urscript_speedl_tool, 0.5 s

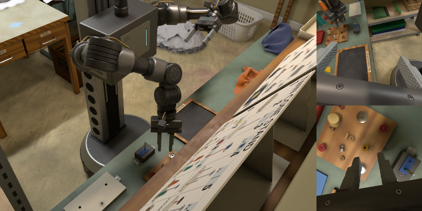R 59 876 713, 0 93 -37, -100 0 -1, 30. L 190 672 1146, -58 48 -66, -55 36 75, 110. Base. Camera 980, 3 68 73, 100 -4 0

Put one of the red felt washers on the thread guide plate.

speedl(in_tool([0.047, -0.118, 0.030, 0.25, 0.00, -0.65]), a=5) # right
rq_move(185) # right
speedl(in_tool([0.000, 0.000, 0.000, 0.00, 0.00, 0.00]), a=5) # left
rq_move(0) # left
set_base([0.000, 0.000, 0.000])
